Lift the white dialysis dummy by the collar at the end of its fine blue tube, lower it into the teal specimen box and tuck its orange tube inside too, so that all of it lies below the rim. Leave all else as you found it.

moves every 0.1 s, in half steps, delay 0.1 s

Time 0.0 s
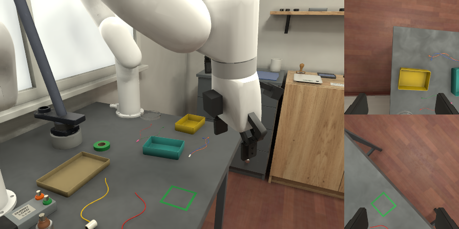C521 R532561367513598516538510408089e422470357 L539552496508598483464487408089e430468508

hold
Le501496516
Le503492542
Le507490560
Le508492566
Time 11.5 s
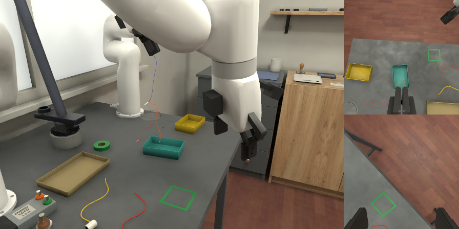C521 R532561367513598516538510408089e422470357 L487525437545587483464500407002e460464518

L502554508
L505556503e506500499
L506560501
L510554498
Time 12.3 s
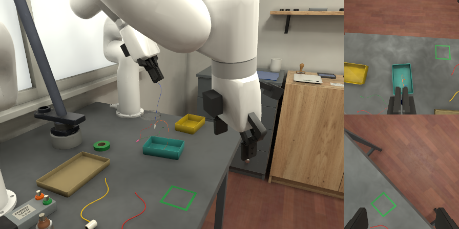C521 R532561367513598516538510408089e422470357 L489543438545587483464500407002e459464516

L500500500
hold
hold
hold
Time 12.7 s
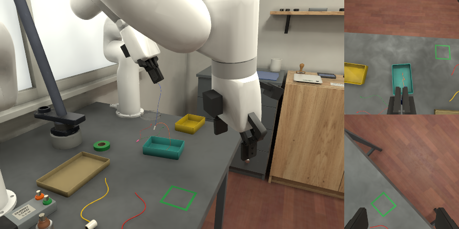C521 R532561367513598516538510408089e422470357 L489543438545587482464500407002e459464516

hold
hold
hold
hold
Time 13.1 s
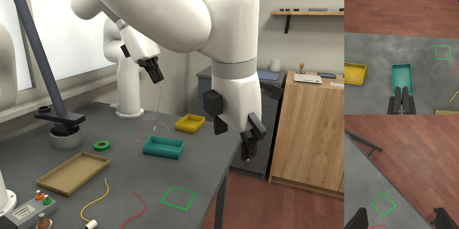C521 R532561367513598516538510408089e422470357 L489543438545587483464500407002e459464516

hold
hold
hold
hold
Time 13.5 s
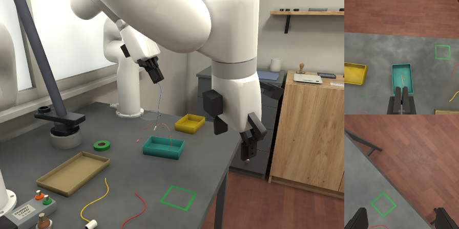C521 R532561367513598516538510408089e422470357 L489543438545587483464500407002e459464516

hold
hold
L494526499500494500500
L487552497500486500500
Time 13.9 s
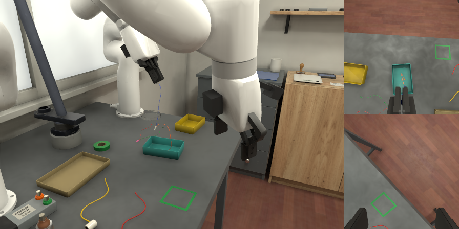C521 R532561367513598516538510408089e422470357 L489543438545587483464500407002e459464516

L487564495502482498500
L496552491498480498500
L508548490498482500500
L520546488500482502500
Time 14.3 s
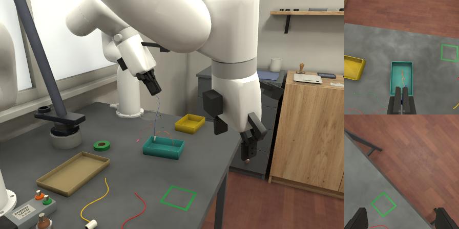C521 R532561367513598516538510408089e422470357 L487554437548587488475500403002e452465508

L532544487500484502500
L543546489500484502500
L547544492498486500500
L550544495500488500500
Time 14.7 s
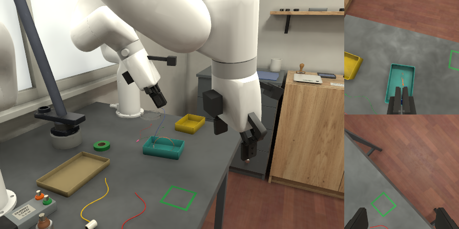C521 R532561367513598516538510408089e422470357 L493563435548587494486500401002e447467498

L543542501498490500500
L538542506500492500500
L522528506498496500500
L509512502500498500500
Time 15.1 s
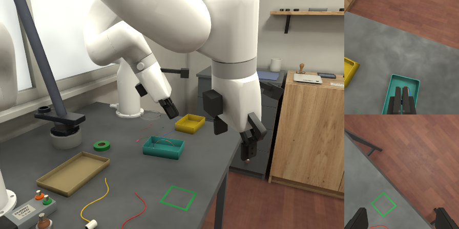C521 R532561367513598516538510408089e422470357 L502571435549587497494500400002e445471490

hold
hold
hold
hold
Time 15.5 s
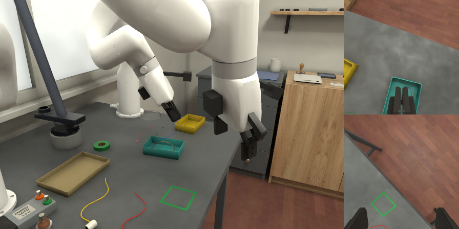C521 R532561367513598516538510408089e422470357 L503573435549587498495500400002e445471489

hold
hold
hold
hold
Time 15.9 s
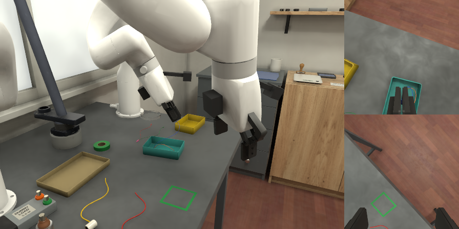C521 R532561367513598516538510408089e422470357 L503573435549587498495500400002e445471489

hold
hold
hold
hold
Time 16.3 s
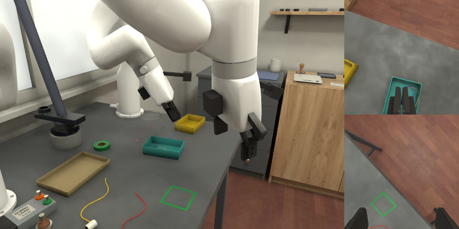C521 R532561367513598516538510408089e422470357 L503573435549587498495500400002e445471489

hold
hold
hold
hold
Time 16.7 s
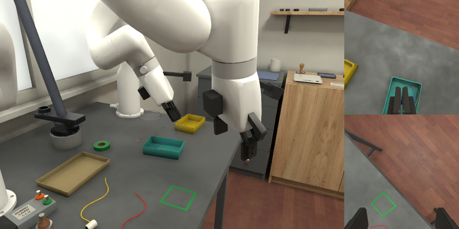C521 R532561367513598516538510408089e422470357 L503573435549587498495500400002e445471489

hold
hold
hold
hold
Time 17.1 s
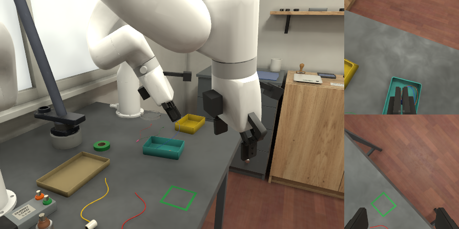C521 R532561367513598516538510408089e422470357 L503573435549587498495500400002e445471489

hold
hold
hold
hold
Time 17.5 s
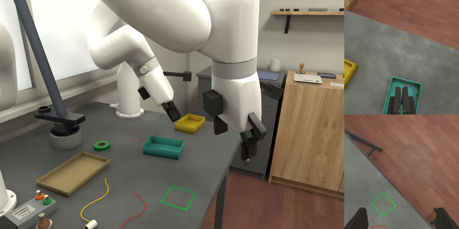C521 R532561367513598516538510408089e422470357 L503573435549587498495500400002e445471489

hold
hold
hold
hold
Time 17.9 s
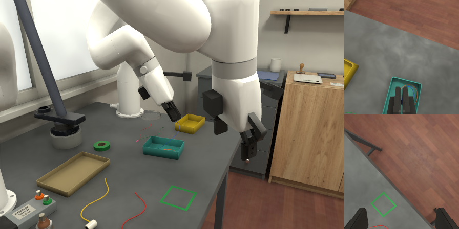C521 R532561367513598516538510408089e422470357 L503573435549587498495500400002e445471489

hold
hold
hold
hold
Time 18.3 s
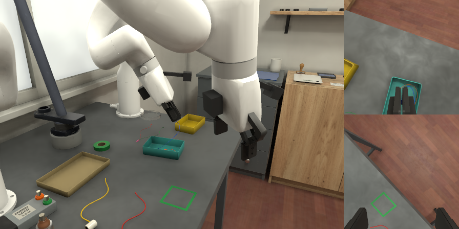C521 R532561367513598516538510408089e422470357 L503573435549587498495500400002e445471489

hold
hold
hold
hold
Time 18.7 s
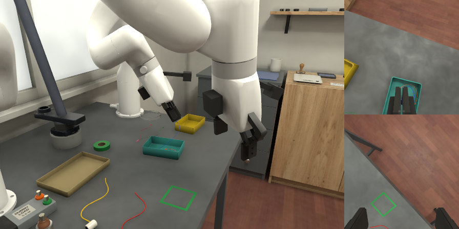C521 R532561367513598516538510408089e422470357 L503573435549587498495500400002e445471489

hold
hold
hold
hold
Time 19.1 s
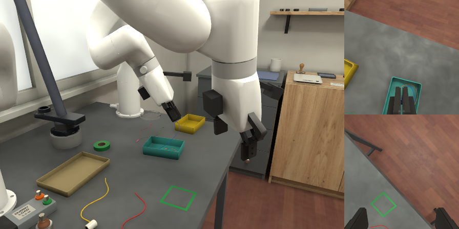C521 R532561367513598516538510408089e422470357 L503573435549587498495500400002e445471489

hold
hold
hold
hold
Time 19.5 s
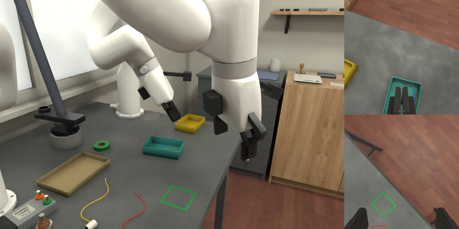C521 R532561367513598516538510408089e422470357 L503573435549587498495500400002e445471489

hold
hold
hold
hold
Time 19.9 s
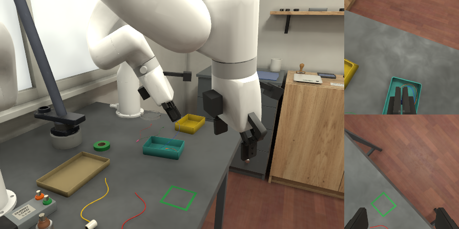C521 R532561367513598516538510408089e422470357 L503573435549587498495500400002e445471489

hold
hold
hold
hold
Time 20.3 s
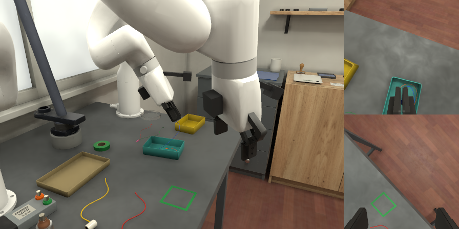C521 R532561367513598516538510408089e422470357 L503573435549587498495500400002e445471489

hold
hold
hold
hold
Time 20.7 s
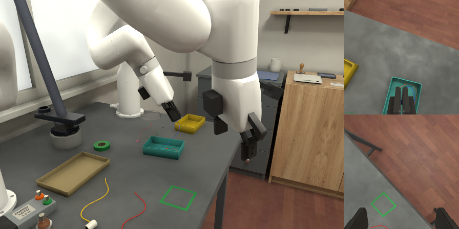C521 R532561367513598516538510408089e422470357 L503573435549587498495500400002e445471489

hold
hold
hold
hold
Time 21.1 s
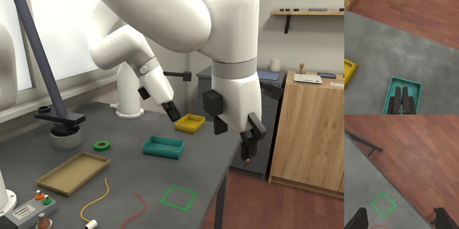C521 R532561367513598516538510408089e422470357 L503573435549587498495500400002e445471489

hold
hold
hold
hold
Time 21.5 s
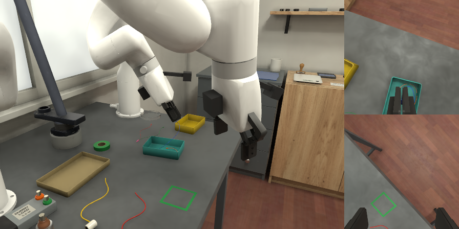C521 R532561367513598516538510408089e422470357 L503573435549587498495500400002e445471489

hold
hold
L504514509500498500500e491504494
L508530517500496500500
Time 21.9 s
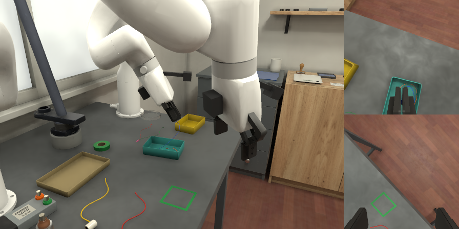C521 R532561367513598516538510408089e422470357 L503573435549587498495500400002e445471489

L503546522500496500500
L491548516
L483552514500498500500
L481554508
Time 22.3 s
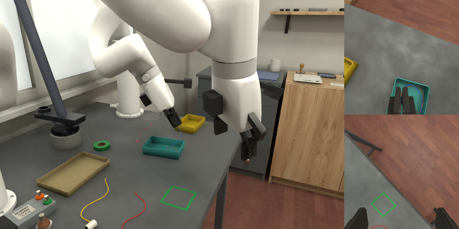C521 R532561367513598516538510408089e422470357 L503580438549587499497500400002e443473486

L484554501500502500500
L487554499500506500500
L494550491500510500500
L499542486500512500500
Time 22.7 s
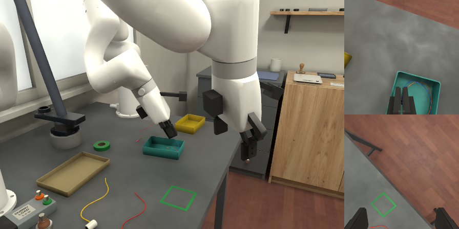C521 R532561367513598516538510408089e422470357 L500591439549587498496500400002e439477481

L507530484498510500500
L507518484498508500511
L506508491
hold
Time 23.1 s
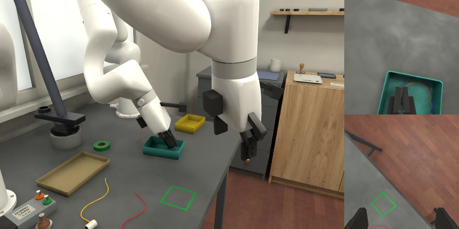C521 R532561367513598516538510408089e422470357 L501598436549587495489500401006e438480476

hold
hold
hold
L500488500
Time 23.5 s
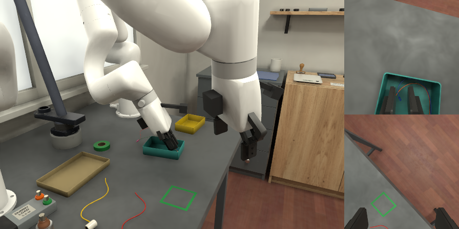C521 R532561367513598516538510408089e422470357 L501598436549587495489500401017e438480476

L500474500
L502452500
L500436500
L502416500
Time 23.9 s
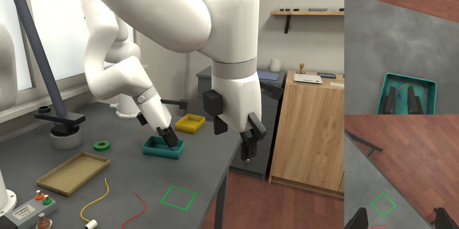C521 R532561367513598516538510408089e422470357 L501594436549587495489500401017e439478479

L498410500500502500540
L500414500500500500540
L498426500502500500540
L498446500502500500540
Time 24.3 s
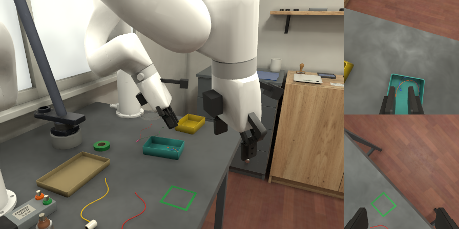C521 R532561367513598516538510408089e422470357 L501577436548587494488499401020e446470491

L498462498500500500540
L500482500500500500540
L500492500500500500540
L500500502502500500536
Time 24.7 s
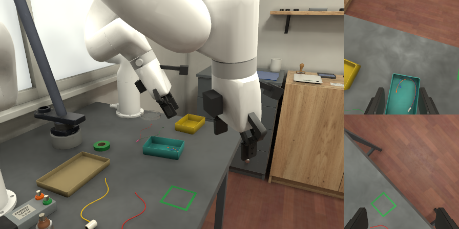C521 R532561367513598516538510408089e422470357 L500568436548587494488499401053e448468495

hold
hold
hold
hold
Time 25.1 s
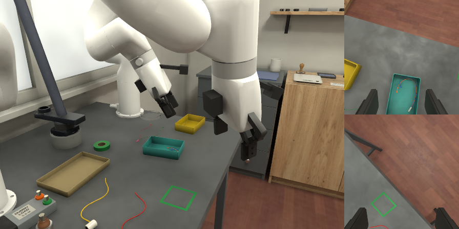C521 R532561367513598516538510408089e422470357 L500568436548587494488500401070e448468495

hold
hold
hold
hold
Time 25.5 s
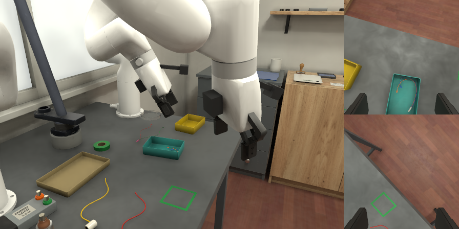C521 R532561367513598516538510408089e422470357 L500568436548587494488500401089e448468495

hold
hold
hold
hold
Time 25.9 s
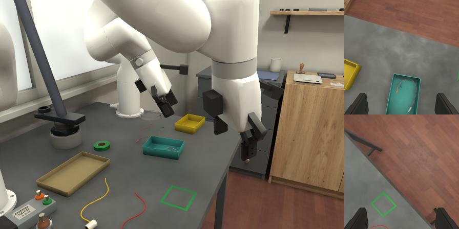C521 R532561367513598516538510408089e422470357 L500568436548587494488500401089e448468495

hold
hold
hold
hold
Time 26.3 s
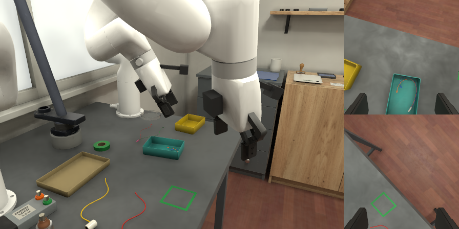C521 R532561367513598516538510408089e422470357 L500568436548587494488500401089e448468495

done
